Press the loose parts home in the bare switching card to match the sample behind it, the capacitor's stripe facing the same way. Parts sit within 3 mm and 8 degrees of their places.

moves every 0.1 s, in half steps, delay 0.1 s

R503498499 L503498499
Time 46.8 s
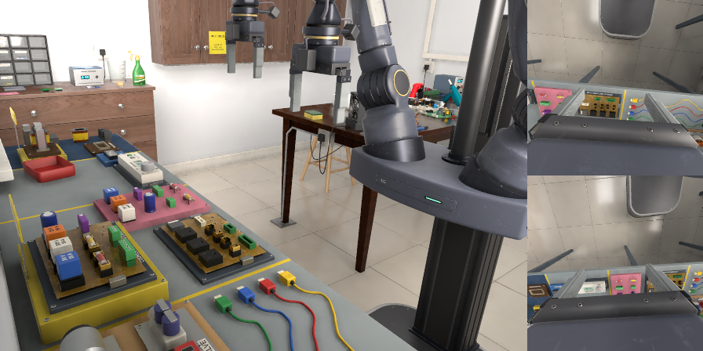C521 R491532518500600500559500419110e563459545 L529542442500600500559500420110e605465433

B505499500
B517496500
B533492500
B547489500
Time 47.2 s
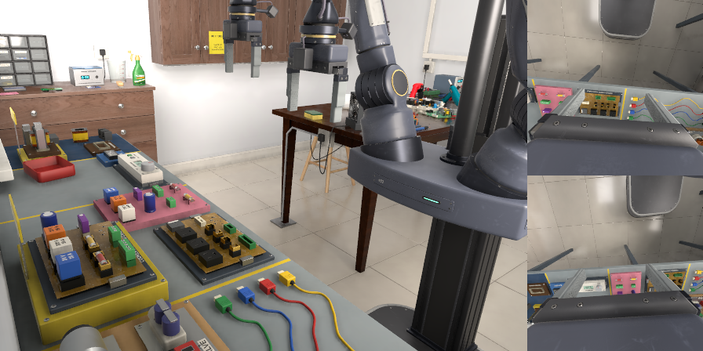C521 R488532517500600500559500419110e561459544 L526541441500600500559500420110e602465432

B554488500
B555487500
B547489500
B536492500
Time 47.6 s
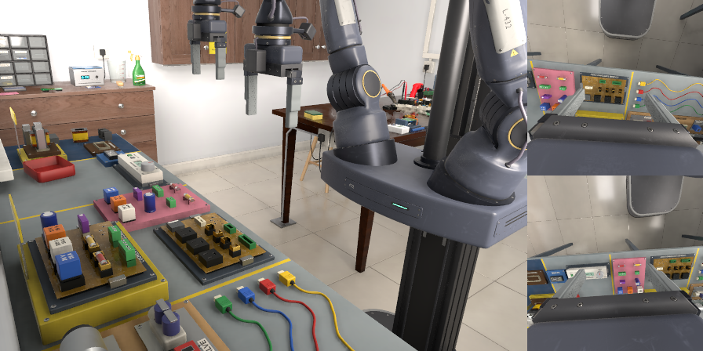C521 R469533508501600500559500419110e541459536 L507542432501600500559500420110e583465423

B519496500
hold
hold
hold
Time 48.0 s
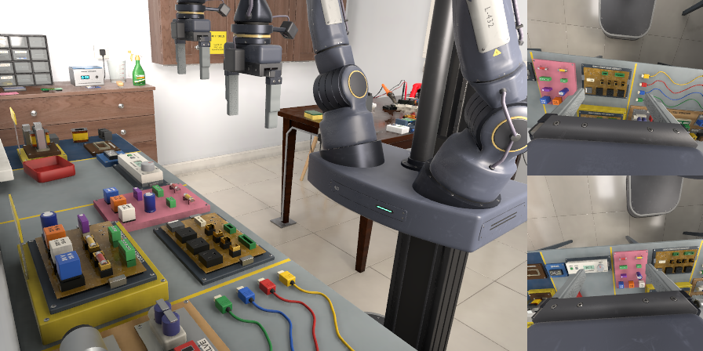C521 R460532505500600500559500419110e533459532 L499542429500600500559500420110e574465419

hold
hold
hold
hold
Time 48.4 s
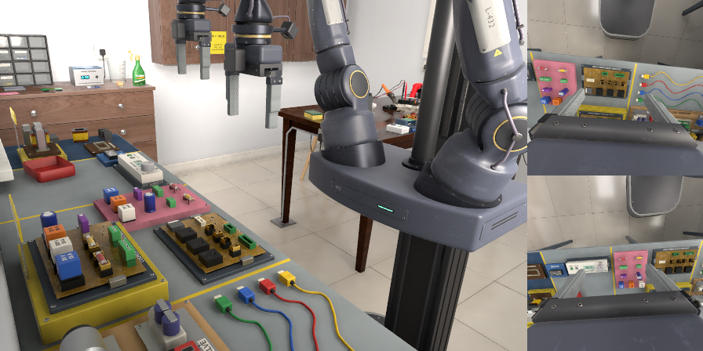C521 R460532505500600500559500419110e532459532 L498542429500600500559500420110e574465419

R495516489500486500460 L517498490
R484538477500468500460 L534500475
R474564463500450500460 L558500450
R470580455499436502500 L581498435
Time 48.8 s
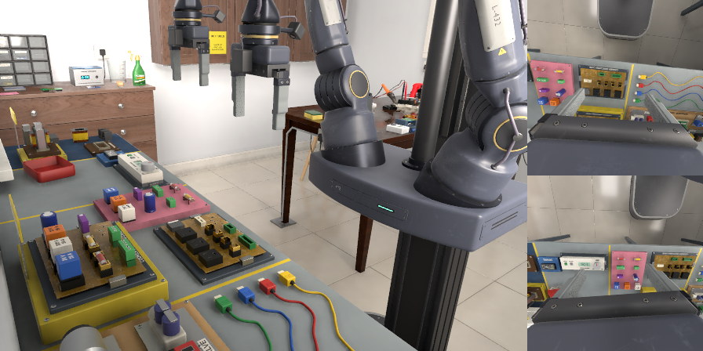C521 R458538502501600500570500429110e530460530 L502542425500600500559500420110e577464418

R466590450499428502500 L604496419
R464594451501424503460 L620498408
R464596451501424503460 L629498397
R465598452499424502463 L634500393
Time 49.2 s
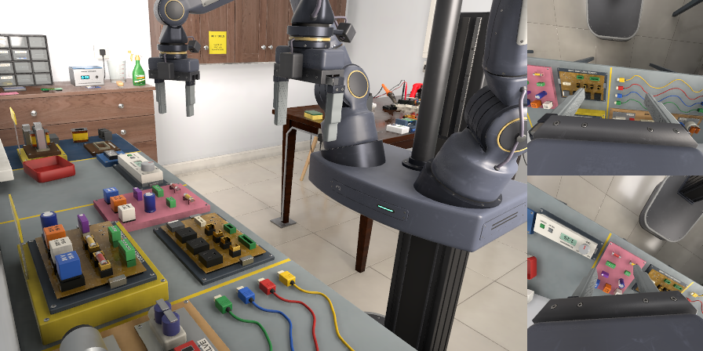C521 R450557492501600501596500472058e517463521 L523542408500600500559500420110e595459411

R467600456499424502500 L633498395
R470604460499424502500 L628498399
R472604464499424502500 L614498409
R477600470499430502500 L594500427
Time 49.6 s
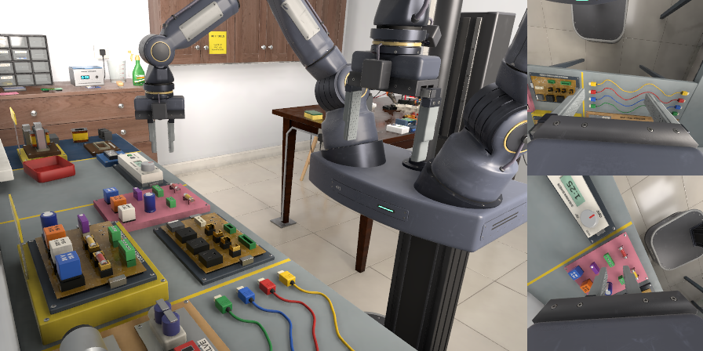C521 R443578483501600500597499525029e502473513 L549542387499600500559501420110e619458407

R486586481499444502500 L572498445
R494564491499462502500 L548498462
R498530499501482503500 L524498483
hold
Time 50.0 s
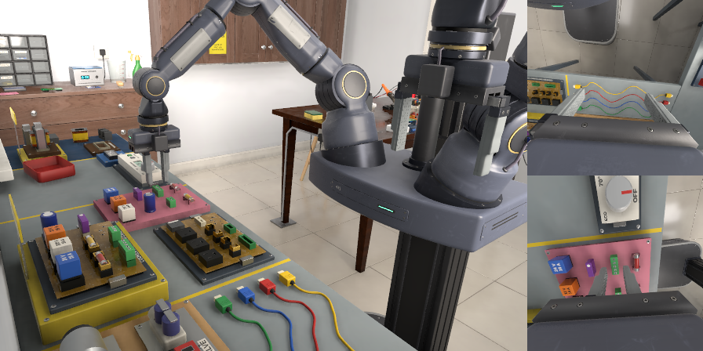C521 R441593480501600500583499556029e491483510 L561542377500600500559500419110e629459408

R502498501
hold
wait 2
R503498502
R503496502 L502498501
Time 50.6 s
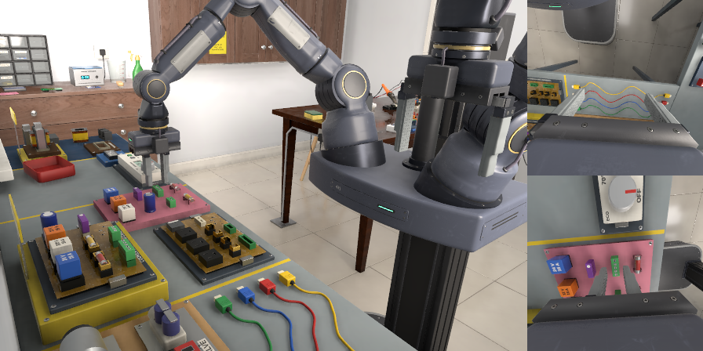C521 R440594480500600500582500558029e491483510 L562542376500600500559500420110e629459408

hold
hold
hold
R502518501
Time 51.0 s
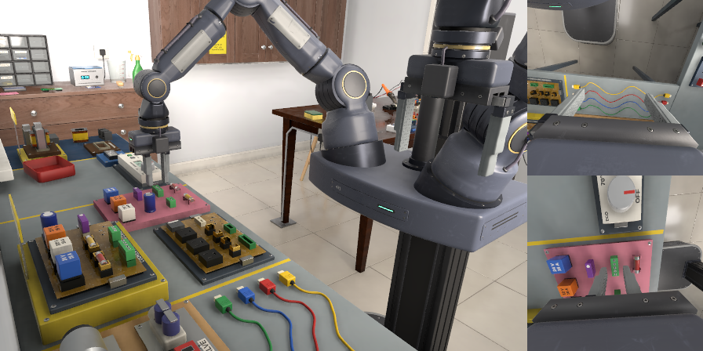C521 R440594480500600500582500558029e491483510 L562542376500600500559500420110e629459408

R502534501
R502534501
R500518500
R500506500
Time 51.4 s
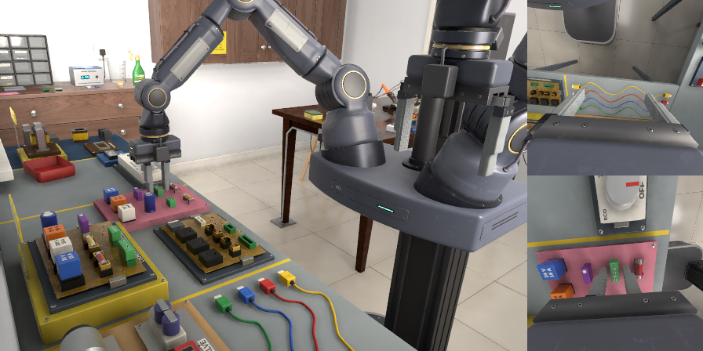C521 R441600480500600500582500558029e489486509 L562542376500600500559500420110e629459408

hold
hold
R502498501500500500471
hold
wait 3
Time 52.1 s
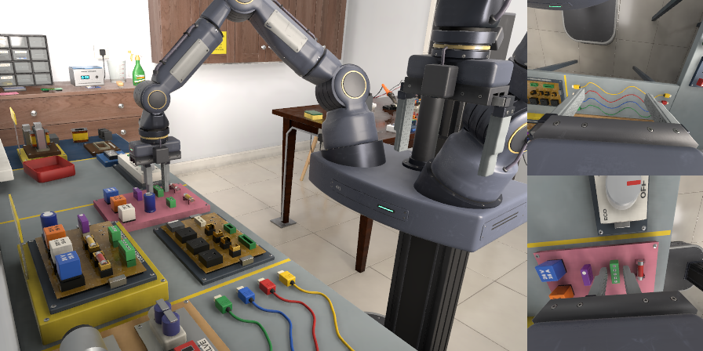C521 R440600480500600501582500558022e488486509 L562542376500600500559500420110e629459408

hold
hold
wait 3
R503480499
R509460494
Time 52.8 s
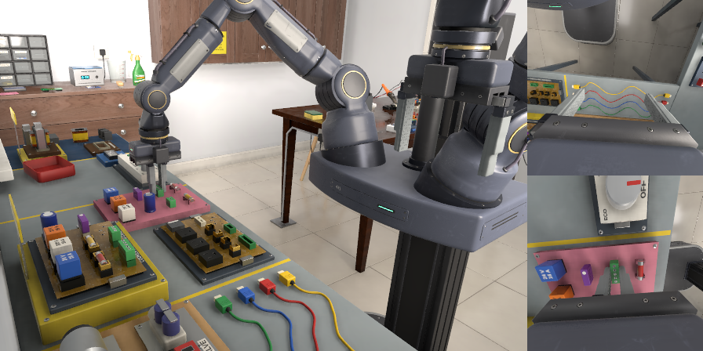C521 R440600480500600500582500558014e488486509 L562542376500600500559500420110e629459408

R532452471
R556460447
R573472429
R578484425
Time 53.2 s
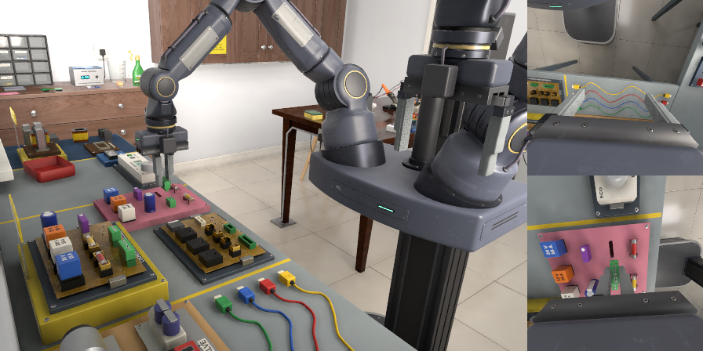C521 R448592472499600500582500558014e493480508 L562542376500600500559500420110e629459408

R581494422498500499500
R581498422
R581500422
R581498422
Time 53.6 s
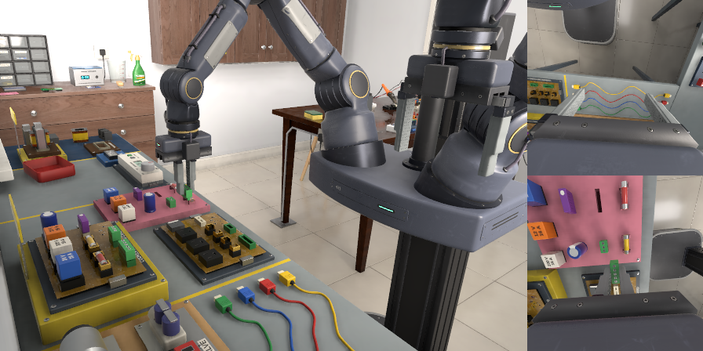C521 R462591458500600500582500558014e499476500 L562542376500600500559500420110e629459408

R579498424
R581498422
R579500424
R578500425
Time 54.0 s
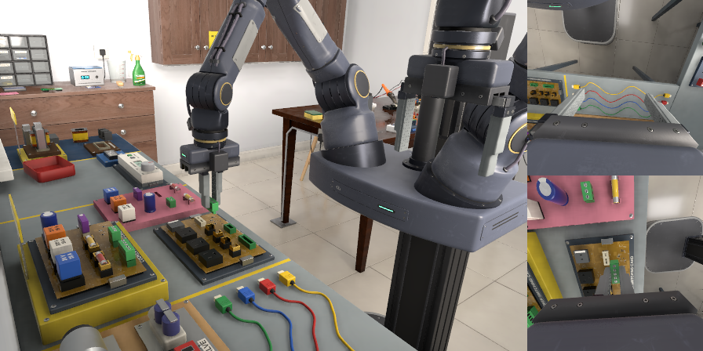C521 R480591440500600500582500558014e504475490 L562542376500600500559500420110e629459408

R578502425e533504438
R573504429
R557512445
R535518466
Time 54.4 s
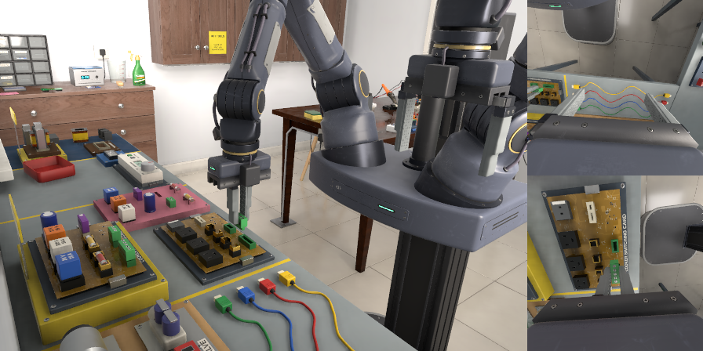C521 R495592424500600500582500558014e510476478 L562542376500600500559500420110e629459408

R515514486 L501498503
hold
hold
R501498503
hold
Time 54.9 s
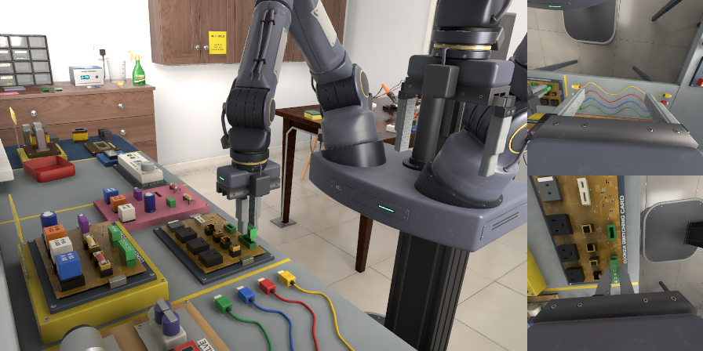C521 R498594421500600500582500558014e512478473 L562542376500600500559500420110e629459408

R501500503
R499502504
R499504504
R501506503
R501514503
R499522502
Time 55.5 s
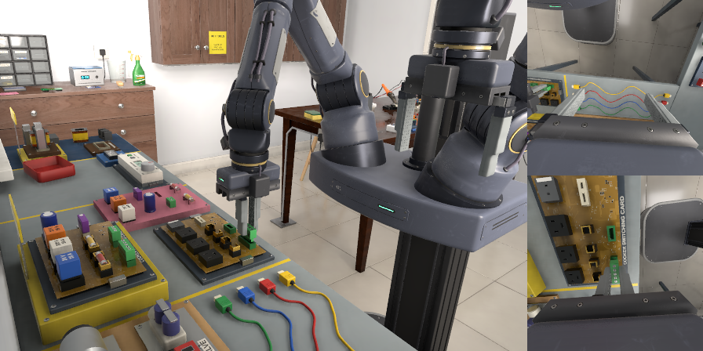C521 R498595421500600500582500558014e511478473 L562542376500600500559500420110e629459408

R501532503
R502542501
R501538503
R501534503
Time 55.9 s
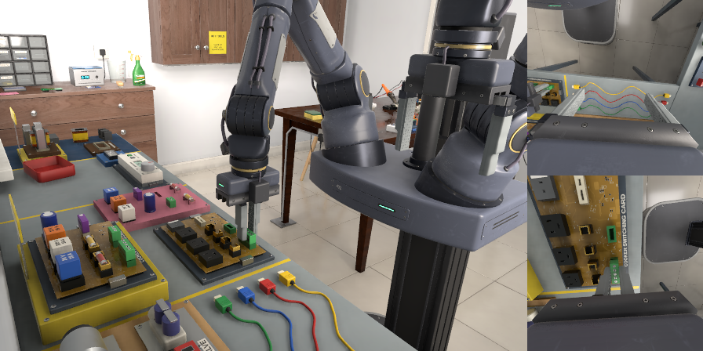C521 R497597421500600500582500558014e510479471 L562542376500600500559500420110e629458408

R501518503
R501500503
R501496503
hold
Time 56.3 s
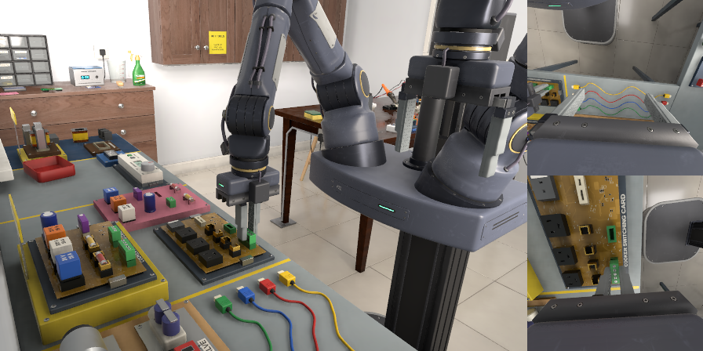C521 R497597421500600500582500558014e511479471 L562542376500600500559500420110e629459408

R502494501
hold
R502494501500500500510
hold
hold
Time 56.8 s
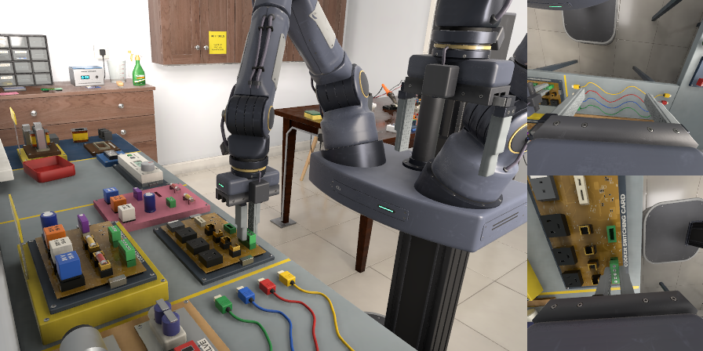C521 R497597421500600500582500558014e511479471 L562542376500600500559500420110e630459408

hold
hold
R501500503
R501498503
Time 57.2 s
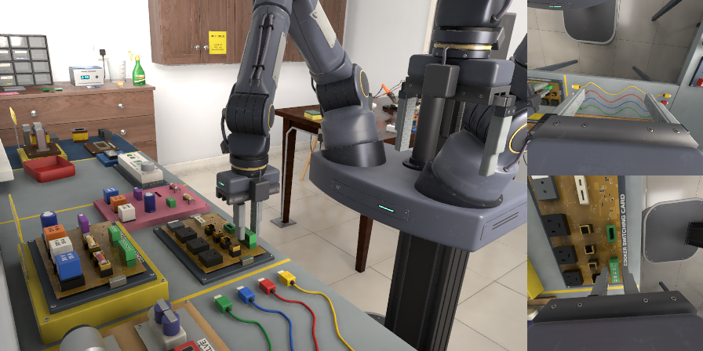C521 R498597421500600500582500558024e511479472 L562542376500600500559500420110e630459408

R499480504
R494462508500500500505
R466462532
R436480561
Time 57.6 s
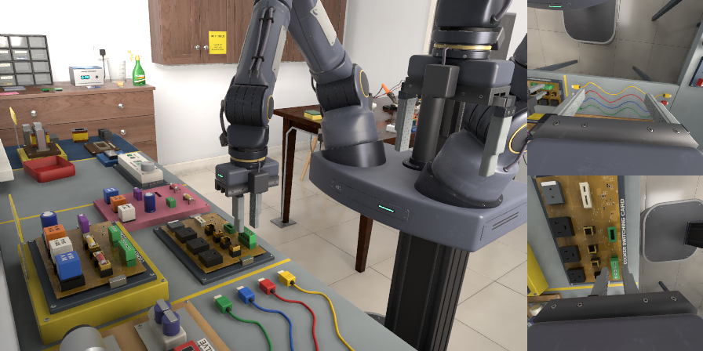C521 R497592422500600500582500558024e511477474 L562542376500600500559500420110e629459408

R417492579
R415496577
R415498577
R417498579
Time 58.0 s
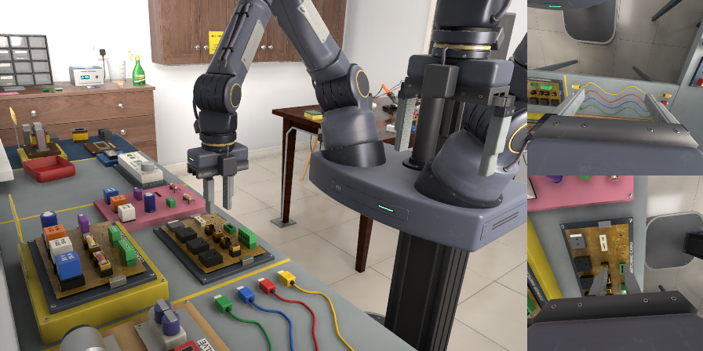C521 R480590437500600500582500558029e505475485 L562542376500600500559500420110e629459408

R418498577
R415500577
R416504576
R424508571
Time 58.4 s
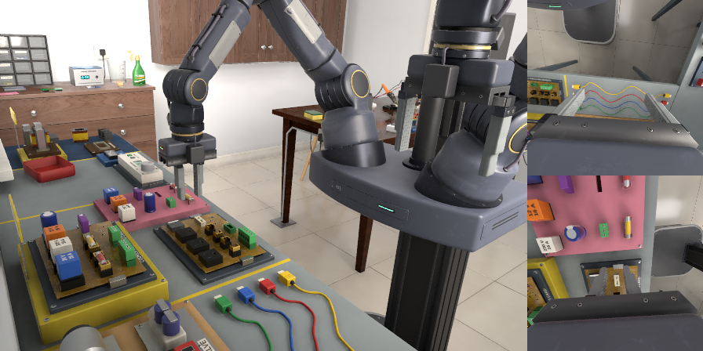C521 R465590451500600500582500558029e499477496 L562542376500600500559500420110e629459408

R443516555
R462522537
R483516517
R497506505
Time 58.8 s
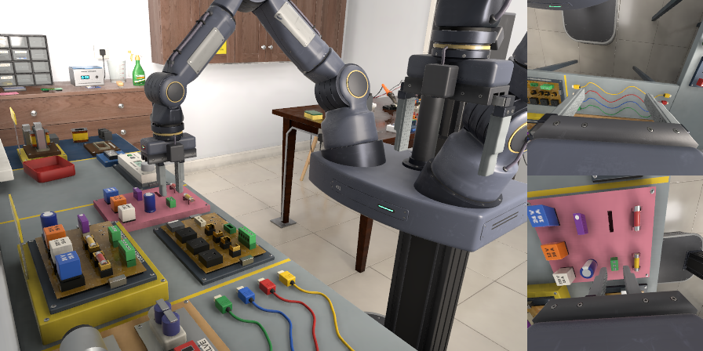C521 R452594463501600500582500558029e494481502 L562542376500600500559500420110e629459408

hold
hold
hold
R502516501
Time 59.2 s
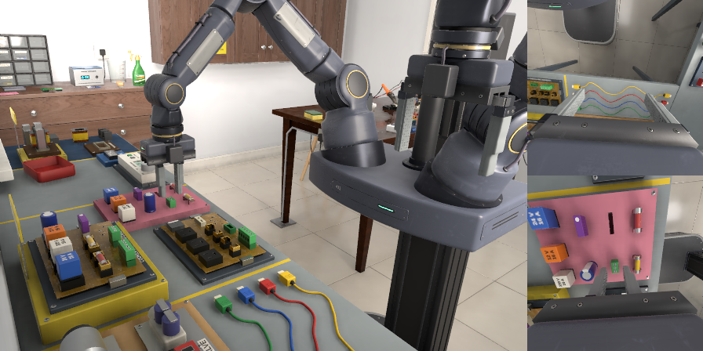C521 R452594464500600500582500558029e493481502 L562542376500600500559500420110e630459408

R501532503
R501532503
R500518500
R502508501
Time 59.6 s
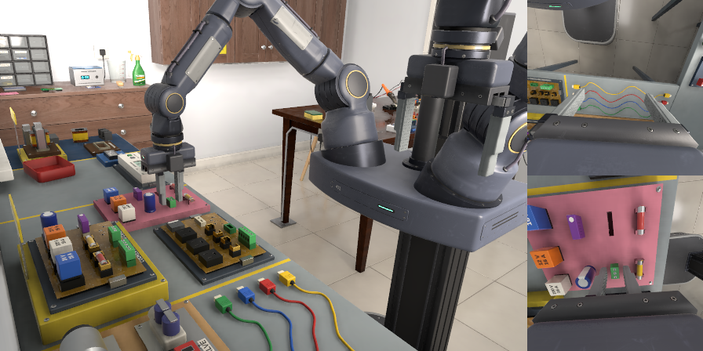C521 R452600464500600500582500558029e491484501 L562542376500600500559500420110e629459408

R502502501
hold
R503498499500500500471
hold
R502498501
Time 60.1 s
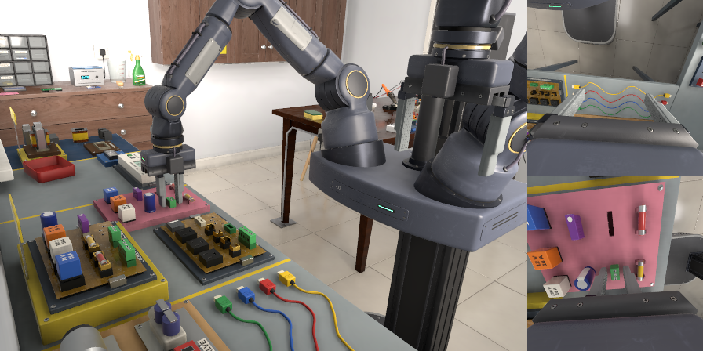C521 R452600464500600500582500558029e491484500 L562542376500600500559500420110e629459408

hold
hold
hold
hold
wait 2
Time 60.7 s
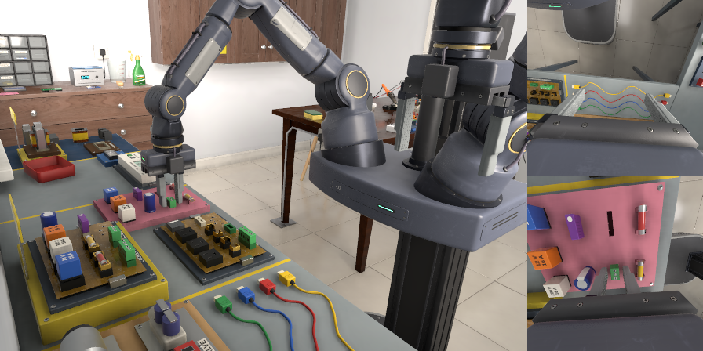C521 R452600464500600500582500558027e491484500 L562542376500600500559500420110e629459408

hold
hold
hold
R503480499
R509462494
